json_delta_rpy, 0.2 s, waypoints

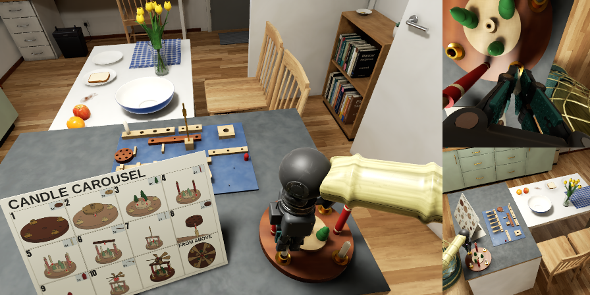R 456 -366 111, 0 0 -100, -100 8 0, 8. Base. Camera 158 -214 698, 73 -3 -69, -8 -100 -4

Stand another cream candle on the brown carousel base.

{"arm": {"position": {"x": 0.3, "y": 0.3, "z": -4.7}, "grip": 0.06}}
